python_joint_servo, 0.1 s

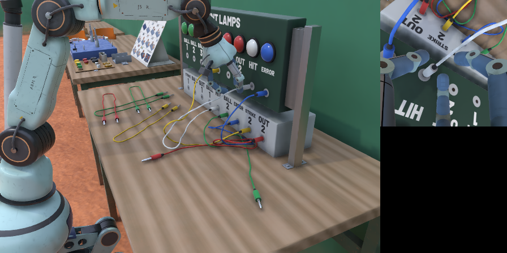R joints 28 6 75 19 63 -126, 563 -194 189, 44 -1 -90, -8 100 -5, 36, tips 0 -30 146, 21 12 146, -21 11 147. Torso joints 18. Base. Camera 113 -923 473, 35 83 -43, 91 -41 -3
arm.servo_j([0.481, 0.107, 1.310, 0.327, 1.105, -2.195])
arm.gripper.move(0.036)
arm.move_thumb(0.000, -0.030, 0.146)
arm.move_index(0.021, 0.012, 0.146)
arm.move_middle(-0.021, 0.011, 0.147)
torso.move(0.018)
base.move(0.000, 0.000, 0.000)

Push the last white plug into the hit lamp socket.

arm.servo_j([0.481, 0.106, 1.312, 0.326, 1.106, -2.196])
arm.gripper.move(0.031)
arm.move_thumb(0.000, -0.024, 0.147)
